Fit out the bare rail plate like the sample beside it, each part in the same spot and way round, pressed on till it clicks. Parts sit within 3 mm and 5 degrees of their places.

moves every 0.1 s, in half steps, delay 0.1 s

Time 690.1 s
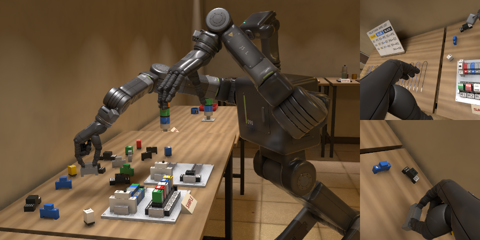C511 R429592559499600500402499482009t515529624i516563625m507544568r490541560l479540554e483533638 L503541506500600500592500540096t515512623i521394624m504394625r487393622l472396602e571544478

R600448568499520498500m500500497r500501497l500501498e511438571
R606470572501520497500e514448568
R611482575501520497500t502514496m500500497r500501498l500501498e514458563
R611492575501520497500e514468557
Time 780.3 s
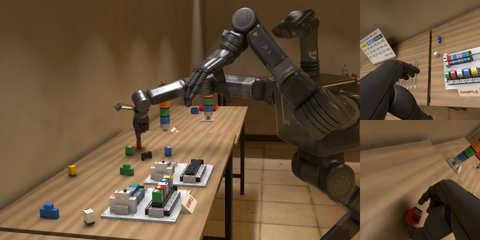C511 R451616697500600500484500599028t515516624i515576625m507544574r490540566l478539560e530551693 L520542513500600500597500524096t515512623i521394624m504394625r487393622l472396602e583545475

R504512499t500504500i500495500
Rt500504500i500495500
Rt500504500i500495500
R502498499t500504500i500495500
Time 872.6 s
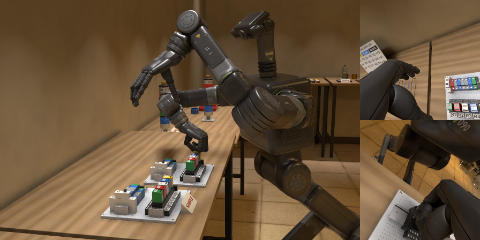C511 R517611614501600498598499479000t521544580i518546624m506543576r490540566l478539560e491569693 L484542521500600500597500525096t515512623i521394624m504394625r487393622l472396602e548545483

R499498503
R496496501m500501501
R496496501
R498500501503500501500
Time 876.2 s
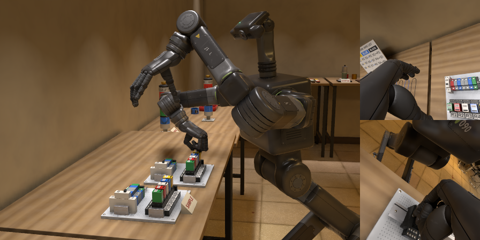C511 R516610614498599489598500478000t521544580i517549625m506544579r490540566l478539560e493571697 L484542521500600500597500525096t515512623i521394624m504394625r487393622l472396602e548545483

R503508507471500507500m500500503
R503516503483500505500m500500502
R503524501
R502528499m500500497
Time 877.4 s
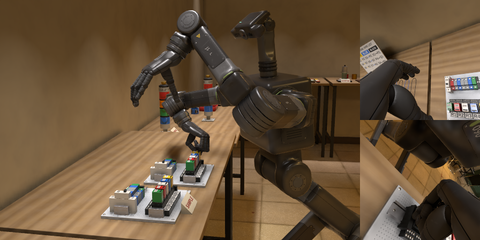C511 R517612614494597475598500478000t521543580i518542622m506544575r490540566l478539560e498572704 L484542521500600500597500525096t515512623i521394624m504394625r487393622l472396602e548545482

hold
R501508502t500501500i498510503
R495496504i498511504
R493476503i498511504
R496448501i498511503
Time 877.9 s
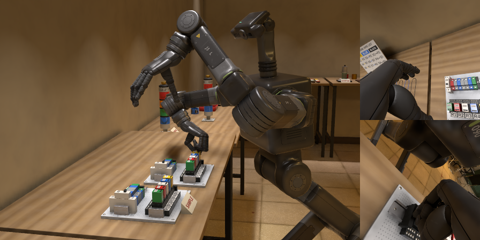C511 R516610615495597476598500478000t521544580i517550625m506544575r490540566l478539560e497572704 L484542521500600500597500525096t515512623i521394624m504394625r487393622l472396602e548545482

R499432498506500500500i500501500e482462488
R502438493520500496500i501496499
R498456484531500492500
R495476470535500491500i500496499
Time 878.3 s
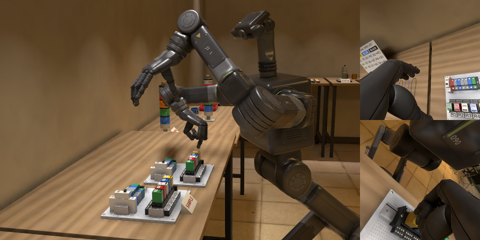C511 R516598613497599487598500478000t521544580i517550625m506544575r490540566l478539560e492564696 L485541521500600500597500525096t515512623i521394624m504394625r487393622l472396602e548545483

R493496466529500493500
R498518477
R499532492504500500500
R502534499
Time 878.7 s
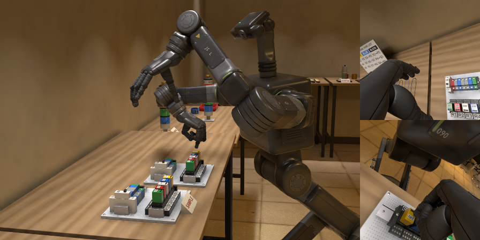C511 R515601609500600501598500478000t521544580i517548625m506544575r490540566l478539560e487564685 L484542521500600500597500525096t515512623i521394624m504394625r487393622l472396602e548545482

R503528501
R503530501
R500536500
hold
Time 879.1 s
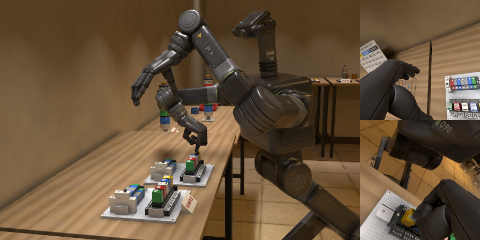C511 R516603608501600501598500478000t521544580i518541622m506544575r490540566l478539560e487566685 L485541521500600500597500525096t515512623i521394624m504394625r487393622l472396602e548545483

R491530506i499506502
R488520503
R487512501i499508503e500498500
R489512500i498508503
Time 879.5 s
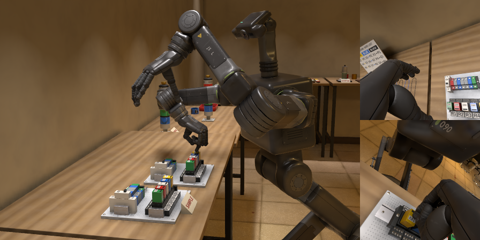C511 R516603608500600502598500478000t521544580i518544623m506544575r490540566l478539560e487565684 L485542521500600500597500525096t515512623i521394624m504394625r487393622l472396602e548545483

Ri499507503
Ri499506502
Ri498508503
R496510500i498509503
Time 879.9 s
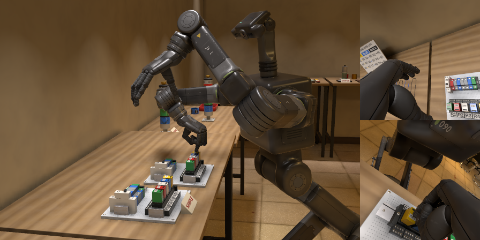C511 R515603608500600502598500478000t521544580i518545624m506544575r490540566l478539560e487565684 L485542521500600500597500525096t515512623i521394624m504394625r487393622l472396602e548545483

R497496503i498510503
R496490495
R492490469
R491498454i500497499
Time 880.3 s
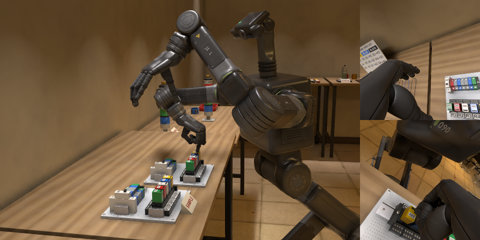C511 R514602606500600501598500478000t521544580i516555626m506544575r490540566l478539560e486564682 L484542521500600500597500525096t515512623i521394624m504394625r487393622l472396602e548545482

R497514469i501494498
R503524490i501494498
R501532502
R496538501i499503501
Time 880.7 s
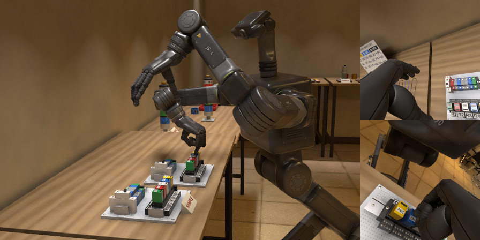C511 R515603601501600501598499479000t521544580i518545623m506544575r490540566l478539560e485565678 L485541521500600500597500525096t515512623i521394624m504394625r487393622l472396602e548544482

R492536501i499503501
R487532501i499504502
R485520500
R484514498i499506502
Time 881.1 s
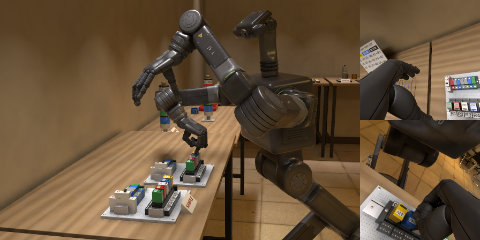C511 R515603601501600502598500479000t521544580i518544623m506544575r490540566l478539560e485566677 L485542521500600500597500525096t515512623i521394624m504394625r487393622l472396602e548545482

R486514497
hold
Ri499504501
hold
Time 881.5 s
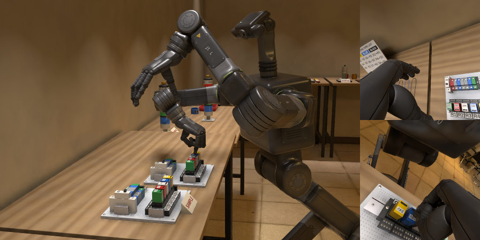C511 R514603601501600502598500479000t521544580i518545624m506544575r490540566l478539560e485566677 L485542521500600500597500525096t515512623i521394624m504394625r487393622l472396602e548545483

R494508500i498507502e500496504
R495496504
R494488496i499505502
R492490469i499505501
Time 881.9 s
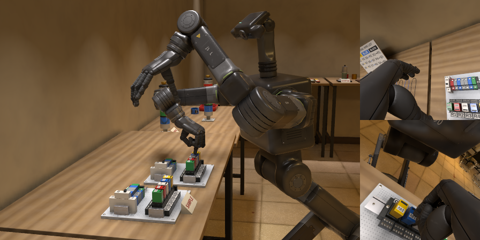C511 R513602601500600501598500478000t521544580i517549625m506544575r490540566l478539560e485564677 L484542521500600500597500525096t515512623i521394624m504394625r487393622l472396602e548545483

R491500456i499500500
R497514469i500498499
R501524491i501497499
R501532502i500498500
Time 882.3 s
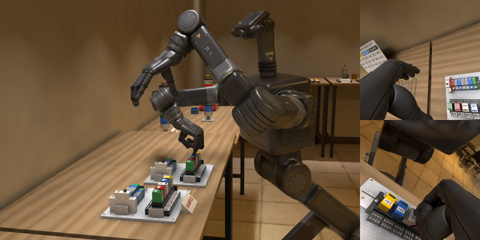C511 R512602594501600501598500479000t521544580i518546623m506544575r490540566l478539560e484565671 L485541521500600500597500525096t515512623i521394624m504394625r487393622l472396602e548545482

R497538503
R492536501i499501501
R489532500i499506502
R486520497i499508503
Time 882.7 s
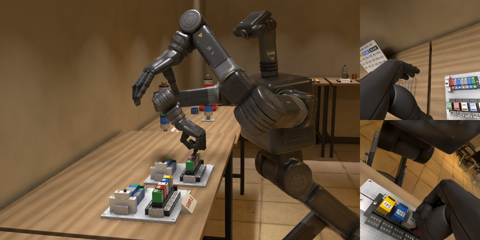C511 R514603594501600501598500479000t521544580i518541622m506544575r490540566l478539560e484566670 L486541521500600500597500525096t515512623i521394624m504394625r487393622l472396602e548545483

R483514496i499507503
R486514497i499506502
Ri498507502
Ri498508502
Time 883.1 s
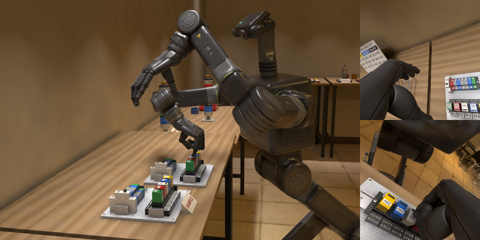C511 R512603594501600501598500479000t521544580i518545623m506544575r490540566l478539560e484565670 L485542521500600500597500525096t515512623i521394624m504394625r487393622l472396602e548545483

hold
R496510501i498510503e501498502
R496498506i497512504e501492508
R495490498i498507503e499490498
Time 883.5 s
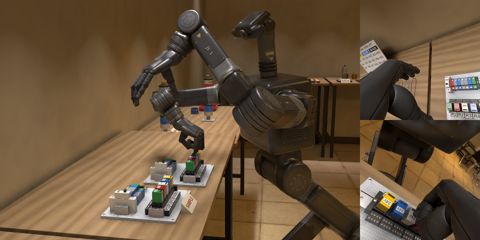C511 R511602594500600501598500478000t521544580i517548624m506544575r490540566l478539560e484564670 L485542521500600500597500525096t515512623i521394624m504394625r487393622l472396602e548545483

R493492471i498510502
R493500454i500497499
R497512469i501494498
R501524491
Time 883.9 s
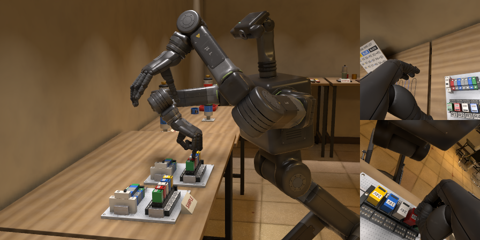C511 R510602587501600501598500479000t521544580i517549625m506544575r490540566l478539560e483564664 L485542521500600500597500525096t515512623i521394624m504394625r487393622l472396602e548545482

R501532502
R497538503i500502501
R493536503i499505502
R488532503
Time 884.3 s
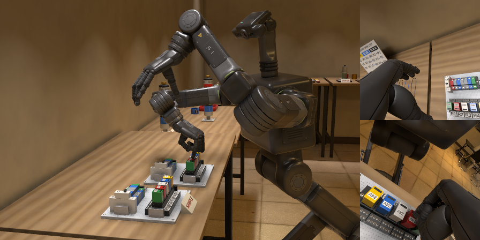C511 R512603587501600501598499479000t521543580i518543623m506544575r490540566l478539560e483565663 L486541521500600500597500525096t515512623i521394624m504394625r487393622l472396602e548545483

R485522500i499504501
R484516498i499505502
R488514496
Ri499504501
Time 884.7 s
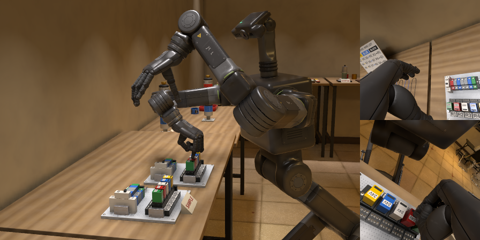C511 R511603586501600501598499479000t521544580i518546624m506544575r490540566l478539560e483565662 L485542521500600500597500525096t515512623i521394624m504394625r487393622l472396602e548545483

Ri499504501
hold
R495510504i499504501
R497498508
R493490498e498488501
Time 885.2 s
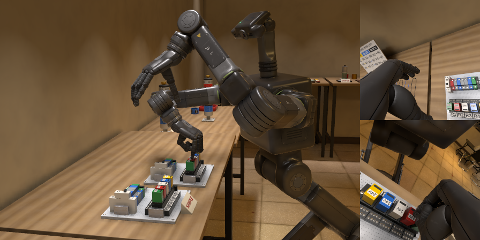C511 R510603586501600501598500479000t521544580i517546624m506544575r490540566l478539560e483565663 L485542521500600500597500525096t515512623i521394624m504394625r487393622l472396602e548545483

R491490471i499504501e498486473
R491498456i500502501
R499512470i500501500
R501524491i500501500
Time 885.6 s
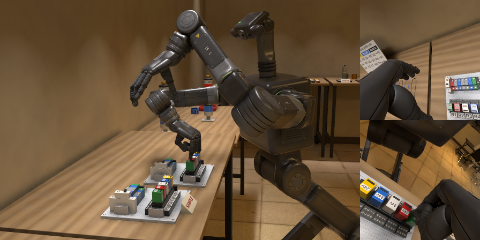C511 R508602580500600501598500478000t521544580i517547624m506544575r490540566l478539560e483564657 L484542521500600500597500525096t515512623i521394624m504394625r487393622l472396602e548545482

R501532502
R497536503i499505502
R493536503i499507503
R488530503i498509504
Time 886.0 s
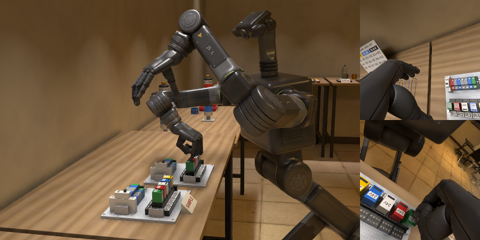C511 R510603579500600501598500479000t521544580i519540621m506544575r490540566l478539560e483565656 L486541521500600500597500525096t515512623i521394624m504394625r487393622l472396602e548545483

R486520501i498511504
R485514500i497512504
R490514497i498509503
Ri498511503
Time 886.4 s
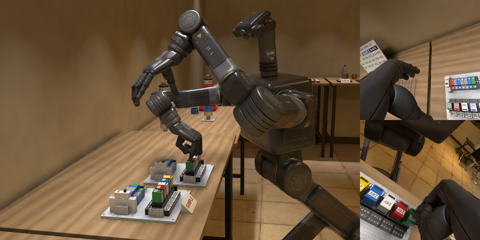C511 R509603579500600501598500478000t521543580i518544623m506544575r490540566l478539560e483564655 L485542521500600500597500525096t515512623i521394624m504394625r487393622l472396602e548545483

Ri498511503
hold
R497510503i497512503
R499498509
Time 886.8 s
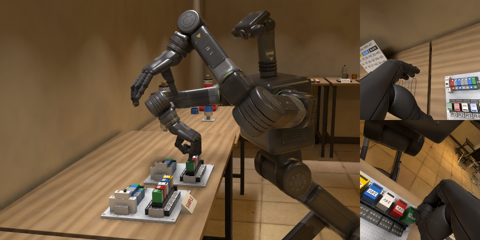C511 R508603579500600501598500479000t521543580i518544623m506544575r490540566l478539560e483564655 L485542521500600500597500525096t515512623i521394624m504394625r487393622l472396602e548545483

R497482519i498510503
R490466534i498510503e498480533
R475460557i500501500e499476552
R458470590i501495499e505486578
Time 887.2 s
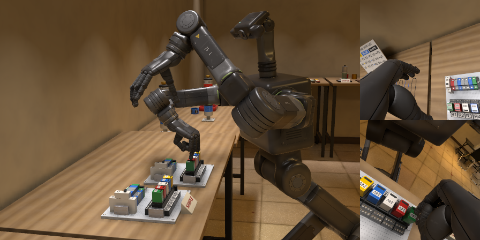C511 R506598583500600501598500478000t521544580i516554626m506544575r490540566l478539560e482561662 L484542520500600500597500525096t515512623i521394624m504394625r487393622l472396602e548545482

R447488611i501495499e512500596
R439506618i500498499e519506602
R444528610e523514592
R457550588
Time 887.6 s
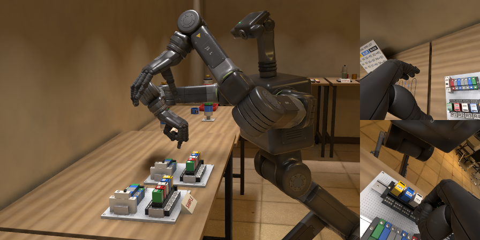C511 R495597605500600500598500478000t521544580i517546624m506544575r490540566l478539560e486562682 L484542521500600500597500525096t515512623i521394624m504394625r487393622l472396602e548545483

R473564558
R488560529i500502501
R497548508
R502534499
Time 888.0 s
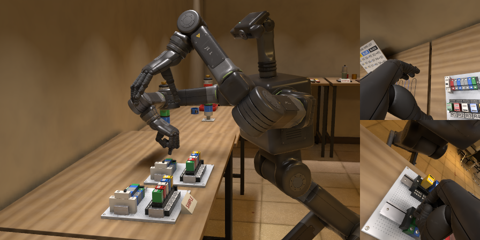C511 R489609615500600501598500478000t521544580i518546624m506544575r490540566l478539560e489568688 L484542521500600500597500525096t515512623i521394624m504394625r487393622l472396602e548545482

R504526499
R504526500
R501530502i499504501
R497530503
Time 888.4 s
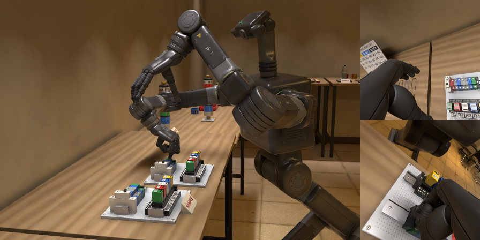C511 R490612615500600501598500479000t521544580i518542623m506544575r490540566l478539560e489569688 L485541521500600500597500525096t515512623i521394624m504394625r487393622l472396602e548545482

R497526503i498508503
R503518501i498510503
R505512502
R505512502i498511504
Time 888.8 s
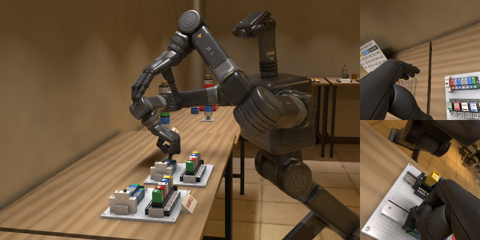C511 R490612615500600501598501479000t521543581i518542622m506544575r490540566l478539560e489569688 L485542521500600500597500525096t515512623i521394624m504394625r487393622l472396602e548545483

Ri498512504
Ri497512504
Ri497513504
R501506502i497512504e501496502
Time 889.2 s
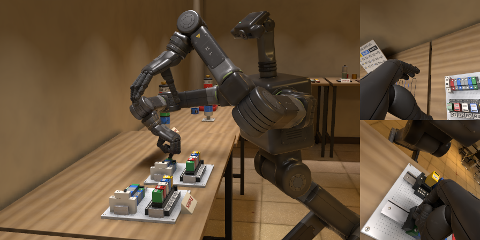C511 R491612615500600501598501479000t521544580i518541622m506544575r490540566l478539560e489569688 L485542521500600500597500525096t515512623i521394624m504394625r487393622l472396602e548545483

R495494504i497513504
R493478505i497514504
R497460503i497512503
R500440504500506500500i500501500
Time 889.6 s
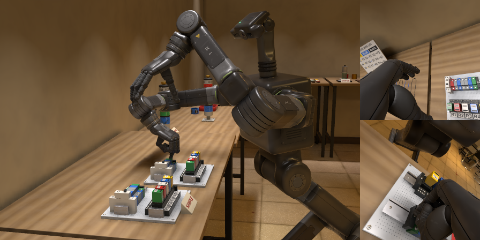C511 R489610615500600501598500479000t521544580i517552626m506544575r490540566l478539560e489567688 L484542521500600500597500525096t515512623i521394624m504394625r487393622l472396602e548545482

R501418508500520500500i501496499
R500404522500538500500e513454540
R498396539500554500500i500499500e528448566
R496402562498564501500e547456587
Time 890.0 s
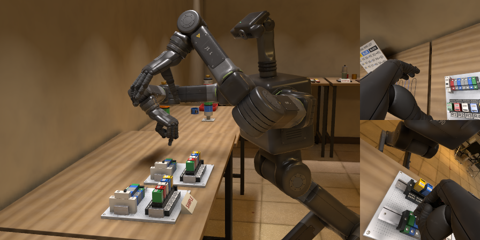C511 R489592618500600501592500460000t521544580i517549625m506544575r490540566l478539560e491558696 L485542521500600500597500525096t515512623i521394624m504394625r487393622l472396602e548545482

R493422586498568501500e569468604
R490448607500568500500
R492476617500568500500
R492490617500564500500
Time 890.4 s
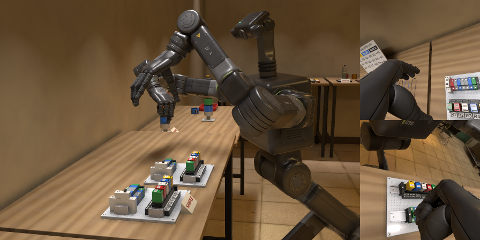C511 R487578637500600500563500422000t521544580i517548625m506544575r490540566l478539560e509554719 L485542521500600500597500525096t515512623i521394624m504394625r487393622l472396602e548545482

R491496609500554500500
R493498593502540499500
R495498571502522499500
R497498546
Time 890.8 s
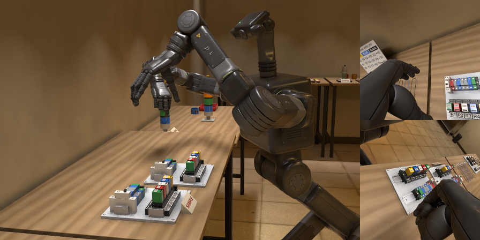C511 R485578658500600500531500405000t521544580i517548625m506544575r490540566l478539560e526555731 L485542521500600500597500525096t515512623i521394624m504394625r487393622l472396602e548545483

hold
R501500504
hold
hold
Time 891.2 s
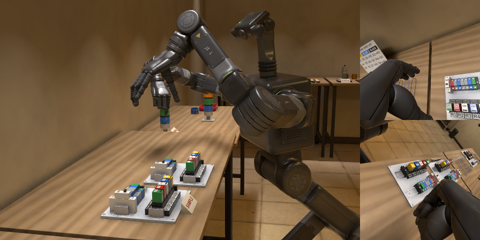C511 R485578663500600501530500405000t521544580i517548625m506544575r490540566l478539560e528555732 L484542521500600500597500525096t515512623i521394624m504394625r487393622l472396602e548545483

hold
hold
R501498497
hold
R501498497
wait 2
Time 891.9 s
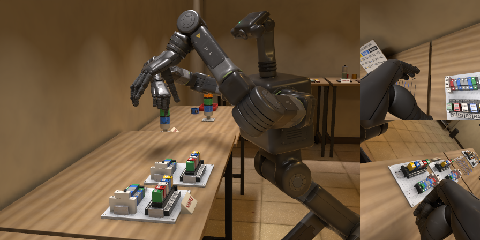C511 R484578662500600501530500405000t521544580i517548625m506544575r490540566l478539560e527555732 L484542521500600500597500525096t515512623i521394624m504394625r487393622l472396602e548545483

hold
Rt500500505i499506502m500500502
Rt498495524i499523504m499502517r500499509l500499503
Rt496473541i500541503m498518538r498507535l501497520
Rt495449535i503545498m498550545r497533552l498519543
Rt496453517i502533495m499554530r495559542l493554541
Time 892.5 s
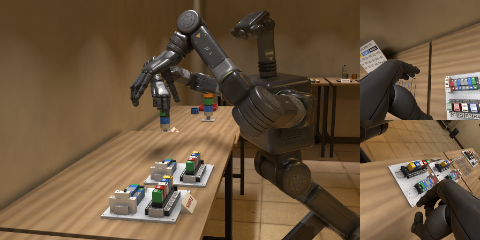C511 R484578662500600501530500405043t517518622i517589628m504564616r488548605l478538585e527555732 L484542521500600500597500525096t515512623i521394624m504394625r487393622l472396602e548545483

Rt498470501i504517496m500536511r498553519l493565518
Rm500519500r501529502l497544497
Rt500496499m500509499r502515497l500516494
Rr501508498l501505497
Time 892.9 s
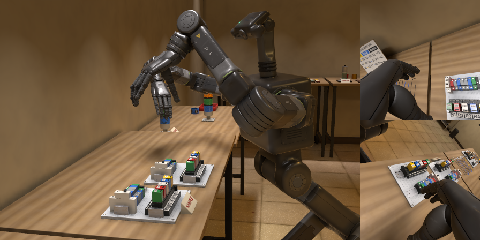C511 R484578662500600501530500405096t515489623i521605624m504605626r487602623l472600604e527555732 L484542521500600500597500525096t515512623i521394624m504394625r487393622l472396602e548545483

hold
hold
hold
hold
